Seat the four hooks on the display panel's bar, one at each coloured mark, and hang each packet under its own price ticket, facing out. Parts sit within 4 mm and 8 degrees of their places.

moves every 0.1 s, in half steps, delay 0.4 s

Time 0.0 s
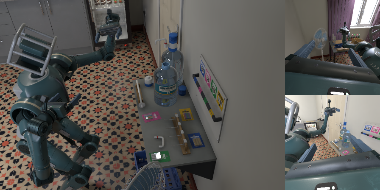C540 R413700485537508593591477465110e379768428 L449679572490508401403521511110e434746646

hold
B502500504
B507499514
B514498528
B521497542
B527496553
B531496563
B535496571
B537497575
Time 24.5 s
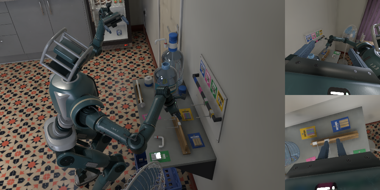C540 R544781525543590505514499401025e486758460 L462689625547508412413521455110e408756678

R494516506
R499502503
hold
hold
hold
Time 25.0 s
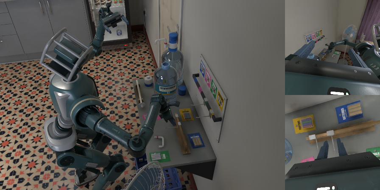C540 R537801533543590506515499401028e486764461 L462689625547508412413521455110e408756678

R504518501
R509536501
R511550501
R511548501
R509540501
R507530502502502499500
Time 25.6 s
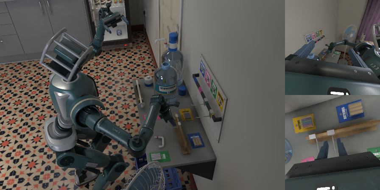C540 R536803534543590506515499401028e486765462 L462689625547508412413521455110e408756678

R504516501
R502506499500500500500
hold
R500500500500500500472
hold
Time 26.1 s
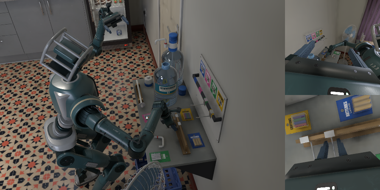C540 R539813534543590506515499401028e485769462 L462689625547508412413521455110e408756678

hold
hold
hold
hold
hold
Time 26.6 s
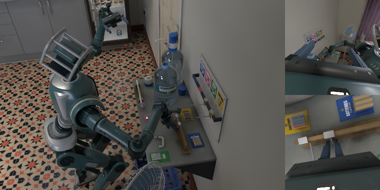C540 R539815534543590506514500401010e485769462 L462689625547508412413521455110e408756678

hold
R500472500
R503444501
R519420506
R539410510
R555400514
R551398515
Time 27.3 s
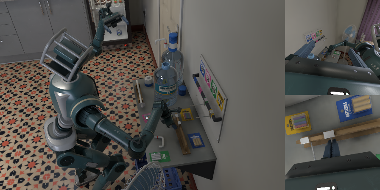C540 R539811534543590506514500401003e485768462 L462689625547508412413521455110e408756678

R544394513
R541392510
R537392509
R533392510
R530394509
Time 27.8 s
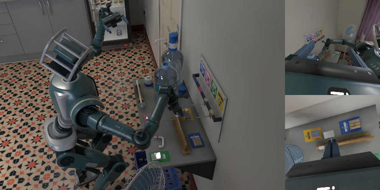C540 R550787537543590506514500401003e492762470 L462689625547508412413521455110e408756678

R527400506
R520418504
R514442504
R507470502
hold
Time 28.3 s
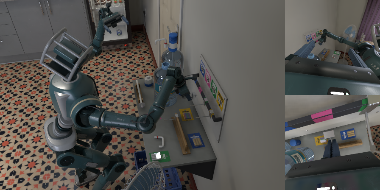C540 R560759539543590506514500401003e498749483 L462689625547508412413521455110e408756678

hold
hold
hold
R516502503
R531502505
R531502505
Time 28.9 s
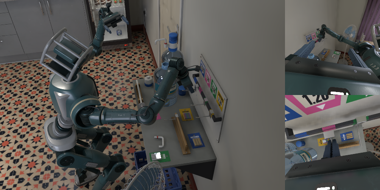C540 R562748540543590506514499401003e499741490 L462689625547508412413521455110e408756678

R520502502
R509506501
R504510499
R500518500
R500524500
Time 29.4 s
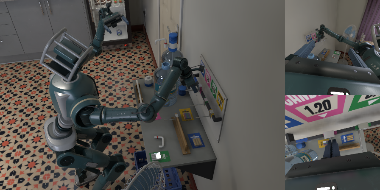C540 R567749541543590506514500401003e499740493 L462689625547508412413521455110e408756678

R500526500
R500522500
R498512501
hold
hold
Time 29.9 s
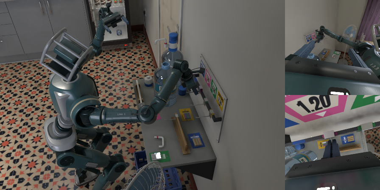C540 R568753541543590506514499401003e499742492 L462689625547508412413521455110e408756678

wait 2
R499502498500500500517
hold
R500500500
hold
R487502500
